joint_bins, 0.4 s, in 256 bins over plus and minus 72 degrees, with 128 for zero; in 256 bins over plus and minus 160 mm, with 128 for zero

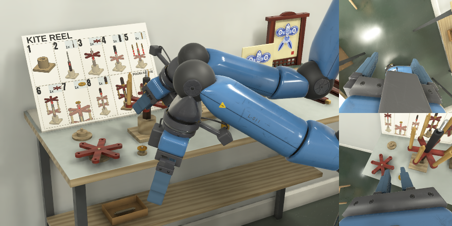R joints -11 13 96 -31 -77 -136, 628 -220 154, 58 -40 -71, -56 -83 1, 28. L joints -5 15 104 1 -104 -3, 561 171 155, 26 -4 -97, -14 -99 0, 94. Torso joints 687. Base. Camera 525 1033 675, 2 -92 -40, -100 -3 1

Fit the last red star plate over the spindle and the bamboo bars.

124 141 93 125 148 139 77 128 128 128 128 128 128 255 128 128 128 128
